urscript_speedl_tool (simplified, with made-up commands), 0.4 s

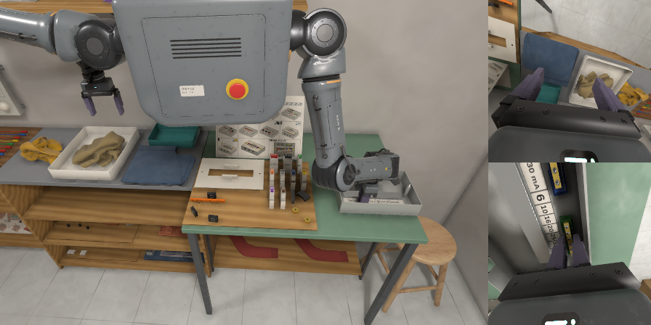R 447 888 804, 0 100 0, -8 0 -100, 16. L -522 549 966, 0 100 0, -100 0 -2, 94. Base. Camera 926, -2 64 77, 100 3 0

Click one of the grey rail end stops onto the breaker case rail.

right: speedl(in_tool([-0.115, -0.009, -0.140, 0.00, -0.01, 0.00]), a=5)
right: rq_move(103)
left: speedl(in_tool([0.000, 0.000, 0.000, 0.00, 0.00, 0.00]), a=5)
left: rq_move(0)
set_base([0.000, 0.000, 0.000])
